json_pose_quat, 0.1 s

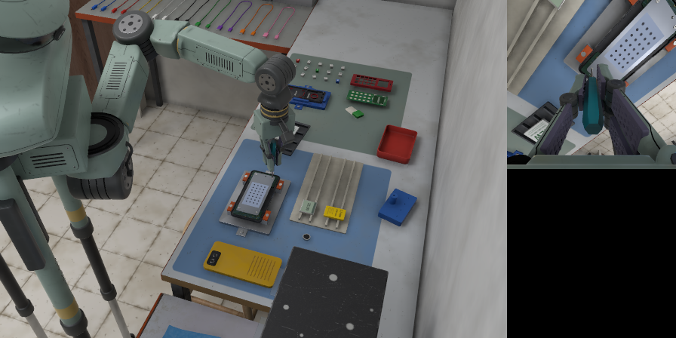R 613 103 100, 0 0 -100, -98 -21 0, 12. Base. Camera 402 -781 926, 13 72 -69, 98 -19 -1
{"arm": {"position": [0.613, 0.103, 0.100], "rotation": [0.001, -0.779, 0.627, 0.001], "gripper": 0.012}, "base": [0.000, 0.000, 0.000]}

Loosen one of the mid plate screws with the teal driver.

{"arm": {"position": [0.613, 0.104, 0.099], "rotation": [0.000, -0.909, 0.417, 0.001], "gripper": 0.000}}
